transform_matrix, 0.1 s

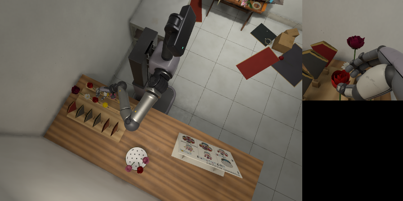R -284 -366 202, -19 -72 -67, -98 11 16, 22, tips 13 22 104, 17 56 105, 3 56 105, -11 57 102. Base. Camera 176 -488 1427, -10 21 -97, 90 44 1
matrix: 0.040 -0.981 -0.191 -0.284 -0.690 0.112 -0.715 -0.366 0.723 0.160 -0.672 0.202; gripper: 0.022; thumb: 0.013 0.022 0.104; index: 0.017 0.056 0.105; middle: 0.003 0.056 0.105; ring: -0.011 0.057 0.102
base: 0.000 0.000 0.000

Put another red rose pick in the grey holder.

matrix: -0.045 -0.948 -0.315 -0.335 -0.620 0.274 -0.735 -0.311 0.783 0.163 -0.600 0.192; thumb: 0.013 0.023 0.104; middle: 0.003 0.057 0.105; ring: -0.011 0.058 0.103
